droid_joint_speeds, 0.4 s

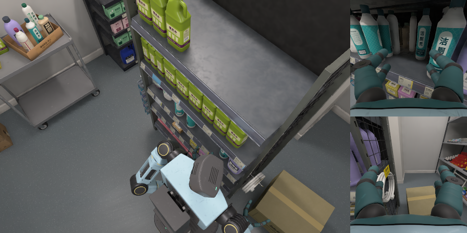R joints -47 67 -38 125 80 75 42, 290 -279 105, 100 1 0, 1 -100 0, 112, tips 19 -67 131, 19 67 130, -19 67 130, -19 -67 131. L joints -57 3 -33 123 52 58 21, 290 174 135, 91 42 0, 42 -91 0, 81, tips 18 49 131, 19 -49 131, -19 -49 131, -19 49 131. Torso joints 733. Base. Camera -175 -181 1655, 28 39 -88, 77 -63 -3

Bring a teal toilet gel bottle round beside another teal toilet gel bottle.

[0.00, -0.02, -0.01, 0.02, -0.01, -0.01, -0.04, 0.00, 0.000, 0.000, 0.000, 0.000, 0.000, 0.000, 0.000, 0.000, 0.000, 0.000, 0.000, 0.000, -0.01, 0.02, 0.02, 0.02, 0.02, -0.01, 0.02, 0.27, 0.000, 0.000, 0.000, 0.000, 0.000, 0.000, 0.000, 0.000, 0.000, 0.000, 0.000, 0.000, 0.000, -0.017, 0.079, 0.000]
